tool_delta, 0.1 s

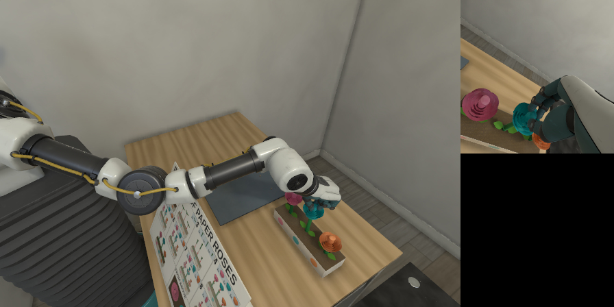R 214 512 382, 7 100 0, 94 -6 34, 6, tips 14 36 124, 25 59 125, 6 55 125, -10 43 56, -22 42 51. Base. Camera 697, -3 63 77, 100 5 0

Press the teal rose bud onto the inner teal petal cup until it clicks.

R500500499500500500506t500496500i500504500m500504500r500500500l500500500 B500500500
